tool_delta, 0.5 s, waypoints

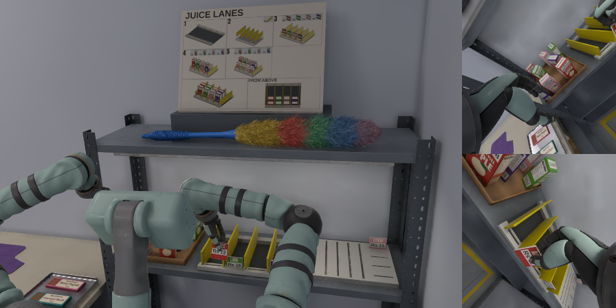R -56 566 966, 26 93 -25, 22 20 96, 0, tips 13 33 104, 19 45 105, 4 46 106. L -350 460 949, 0 100 0, -24 0 -97, 48, tips 12 -9 104, 17 -70 105, 4 -70 105. Base. Camera 648, -1 29 96, 100 4 0

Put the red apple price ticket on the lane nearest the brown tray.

R536524515502500501500t502510497i499493497m500497499 L500500500500500500501t500500500i500500500 B500500500
